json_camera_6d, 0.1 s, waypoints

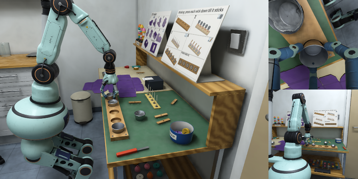R -146 37 1131, -2 91 41, -67 -32 67, 51, tips 0 -32 146, 30 17 147, -30 17 146. Base. Camera 503, -1 -93 -38
{"arm": {"position": [-0.146, 0.037, 1.131], "rotation": [-0.745, 0.259, -0.615, -0.667, -0.316, 0.674], "gripper": 0.051, "thumb": [0.000, -0.032, 0.146], "index": [0.030, 0.017, 0.147], "middle": [-0.030, 0.017, 0.146]}, "base": [0.000, 0.000, 0.000]}

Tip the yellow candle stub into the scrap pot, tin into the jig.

{"arm": {"position": [-0.148, 0.017, 1.132], "rotation": [-0.745, 0.259, -0.615, -0.667, -0.317, 0.674], "gripper": 0.074, "thumb": [0.000, -0.050, 0.146], "index": [0.045, 0.026, 0.147], "middle": [-0.045, 0.026, 0.146]}, "base": [0.000, 0.000, 0.000]}
